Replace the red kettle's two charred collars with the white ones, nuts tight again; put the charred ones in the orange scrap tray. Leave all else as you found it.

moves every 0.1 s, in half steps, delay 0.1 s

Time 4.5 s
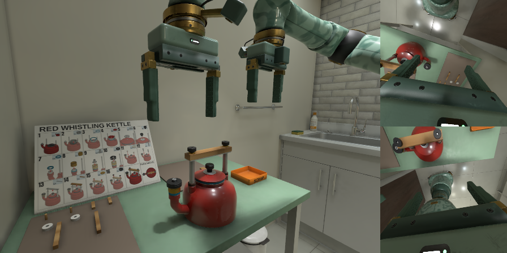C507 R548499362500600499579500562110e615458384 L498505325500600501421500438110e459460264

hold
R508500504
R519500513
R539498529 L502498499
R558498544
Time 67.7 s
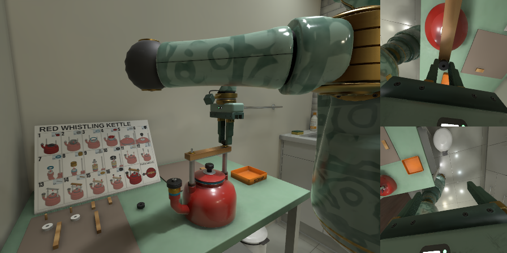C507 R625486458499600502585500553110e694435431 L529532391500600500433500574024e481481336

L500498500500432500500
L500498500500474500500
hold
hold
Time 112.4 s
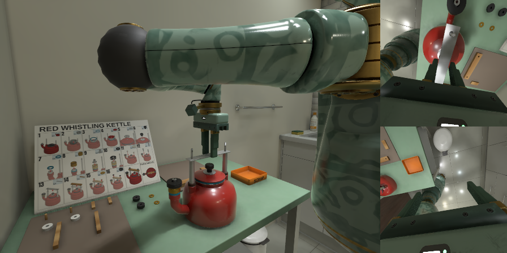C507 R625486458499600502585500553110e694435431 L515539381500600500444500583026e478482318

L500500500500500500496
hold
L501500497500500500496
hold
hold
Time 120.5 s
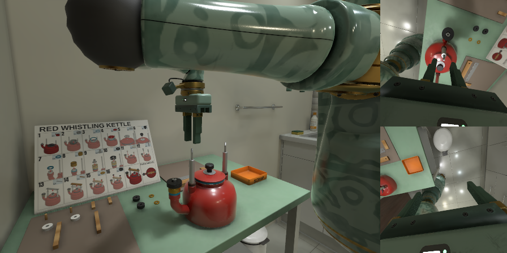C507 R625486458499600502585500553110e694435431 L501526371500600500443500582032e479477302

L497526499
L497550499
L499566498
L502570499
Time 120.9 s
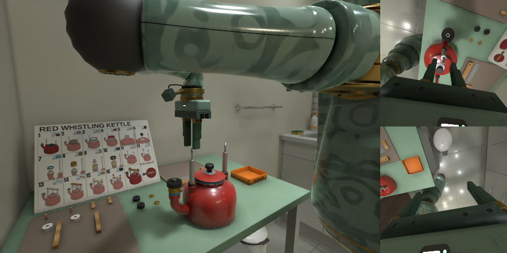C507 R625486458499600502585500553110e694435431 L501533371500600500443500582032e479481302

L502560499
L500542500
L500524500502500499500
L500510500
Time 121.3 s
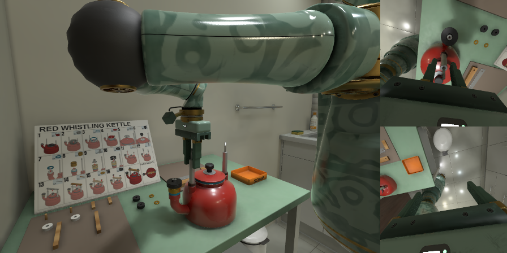C507 R625486458499600502585500553110e694435431 L501545371500600500443500582032e479484302

hold
hold
L500498500500500500496
hold
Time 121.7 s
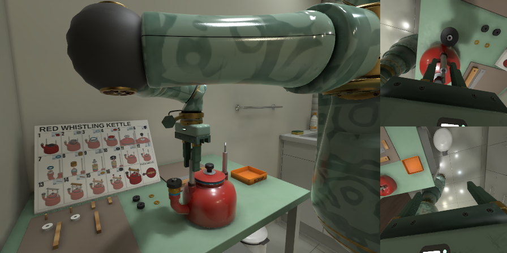C507 R625486458499600502585500553110e694435431 L501546371500600500443500582032e479484302

L502498499500500500496
L502500499500500500496
L500500500500500500496
L500500500500500500496
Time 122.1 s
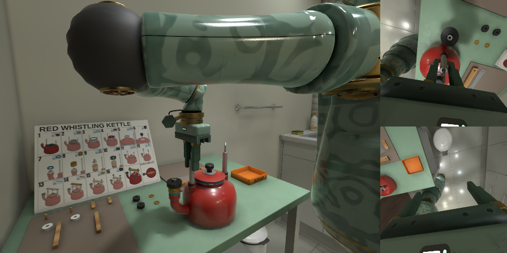C507 R625486458499600502585500553110e694435431 L501546371500600500443500582022e479484302

L500498500500500500496
L499498498500500500496
L499498498500500500496
L502500499500500500496
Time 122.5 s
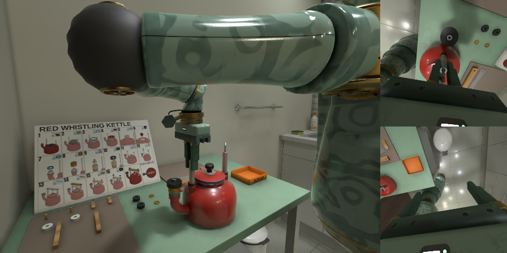C507 R625486458499600502585500553110e694435431 L501545371500600500443500582016e479484302

hold
L500500500500500500496
hold
L499500498500500500505
hold
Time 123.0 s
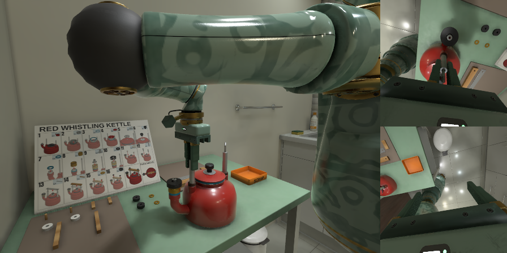C507 R625486458499600502585500553110e694435431 L501545371500600500443500582015e479484302

hold
L502486499
L502468499
L500448500
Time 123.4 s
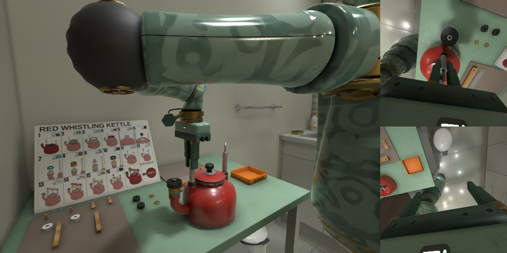C507 R625486458499600502585500553110e694435431 L501542371500600500443500582015e479483302

L500432500
L502424499e500468500
L502424499
L500424500
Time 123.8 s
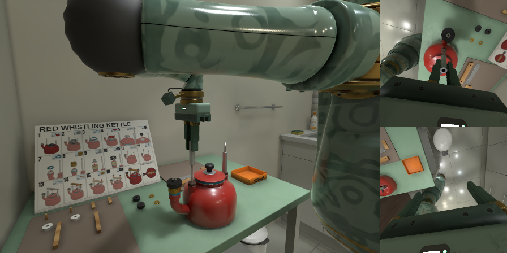C507 R625485458499600502585500553110e694434431 L501527371500600500443500582015e479477302

L499426503500502500500
L488430516500506500500
L475440533500514500500
L460470559500522500500
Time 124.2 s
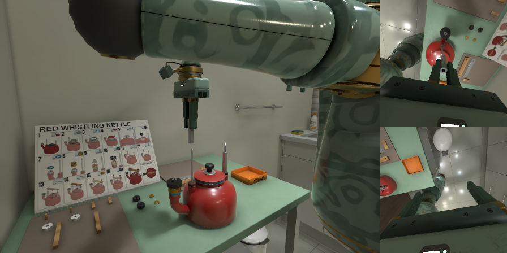C507 R625486458499600502585500553110e694434431 L499514373500600500446500584015e479474304

L447502578500530500500
L444534579501536502500
L449556571501540502500
L464580552503540501500
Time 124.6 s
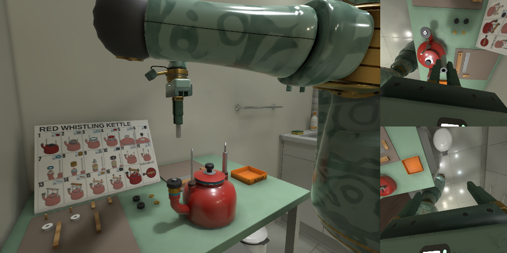C507 R625486458499600502585500553110e694434431 L488518390501600499470501595015e479472319

L477598533503538501500
L485608519503536501500
L490610514503534501500
L491608511503534501500e500538515
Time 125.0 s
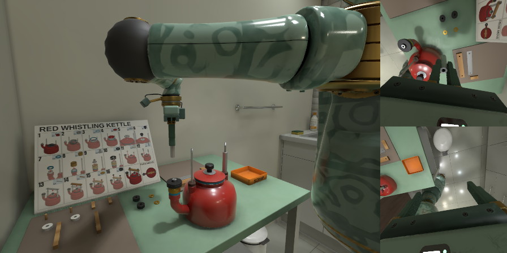C507 R625486458499600502585500553110e694434431 L484539396500600499496501600015e479480324

L491610511503534501500
L493608511502532499500
L492608509502528499500
L496594506503518501500
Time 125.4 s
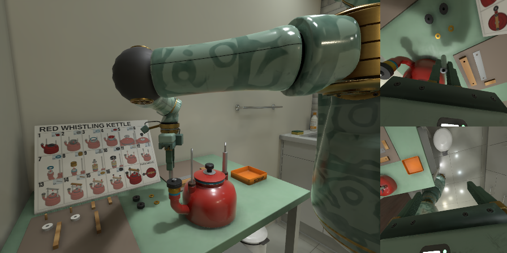C507 R625486458499600502585500553110e694435431 L482562398501600499519501598015e480489328

L500578500
L501554497
L501532497
L502512499500500500500
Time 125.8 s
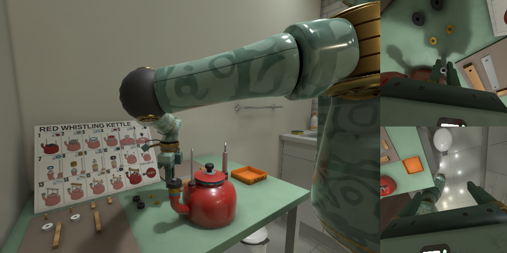C507 R625486458499600502585500553110e694435431 L482574398500600500522500598015e481495329

L502504499
hold
hold
L500500500
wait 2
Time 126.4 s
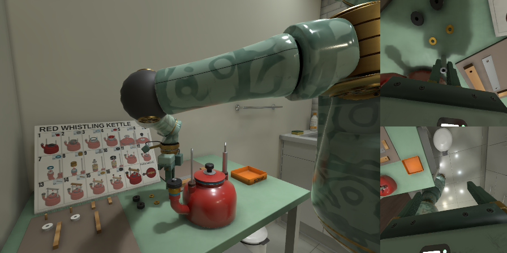C507 R625486458499600502585500553110e694435431 L482574398500600500522500598015e481495330

hold
L500500500500500500511
hold
hold
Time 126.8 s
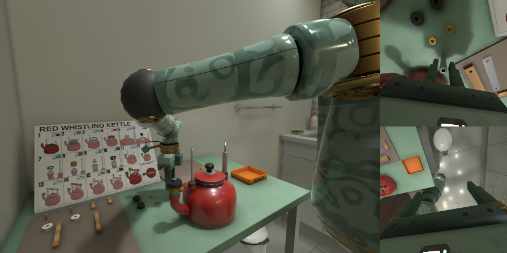C507 R625486458499600502585500553110e694435431 L482574399500600500522500598026e481495330

hold
L501498497
hold
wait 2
L500484500
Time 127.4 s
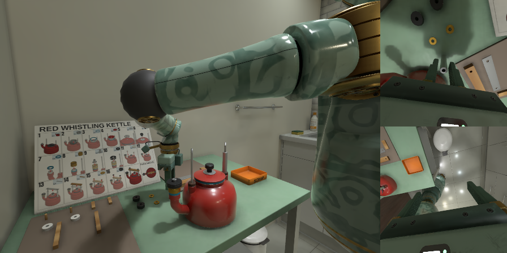C507 R625486458499600502585500553110e694435431 L482574398500600500522500598026e481495330

L502462499
L504432499500498500500
L504408499500494500506
L510394497500486500500
